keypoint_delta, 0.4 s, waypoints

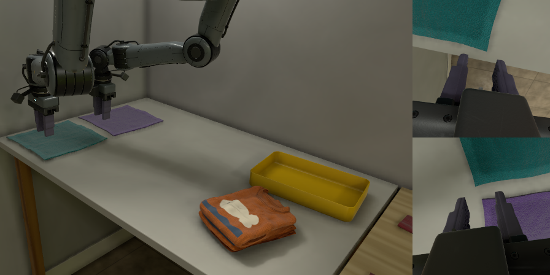R -347 505 1311, -5 100 4, -77 -7 63, 37. L -485 505 1140, -5 100 4, 77 7 -63, 35. Base. Camera 612, 2 40 92, 100 -6 0

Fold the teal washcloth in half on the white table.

R502560497500500503500499503 L501561498497500501497498501 B500500500
